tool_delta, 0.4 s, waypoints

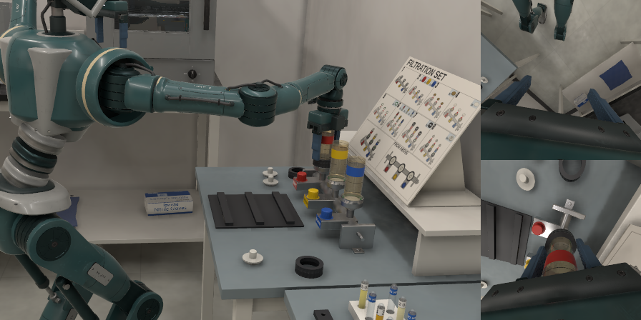R 255 503 1512, 0 100 0, 77 0 64, 58. L -375 272 1789, 0 100 0, -72 0 69, 110. Base. Camera 1391, 2 33 94, 100 -5 0

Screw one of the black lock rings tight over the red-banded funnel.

R500500500500500589498 B500500500
